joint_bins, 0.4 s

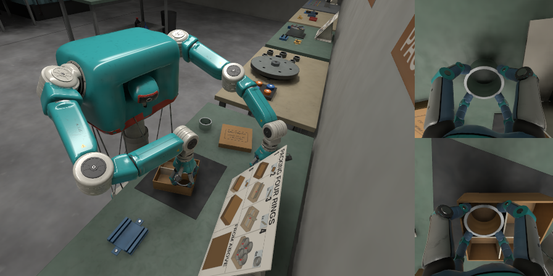R joints 62 33 -69 103 68 -90 -81, 397 -95 52, 0 1 -100, -94 34 0, 62, tips 0 -38 123, 38 0 123, 0 38 123, -38 0 123. L joints 82 18 -97 31 -73 71 -8, 610 171 40, 0 0 -100, 82 -57 0, 61, tips 0 38 123, 38 0 123, 0 -37 123, -37 0 123. Torso joints 485. Base. Camera 751 -544 766, -39 65 -65, 81 58 9

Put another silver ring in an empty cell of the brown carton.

128 128 128 128 128 128 128 122 128 117 130 144 128 132 126 143 132 114 128 131 129 129 128 131 128 128 129 95 128 137 132 139 128 135 128 118 135 117 129 135 128 128 128 128
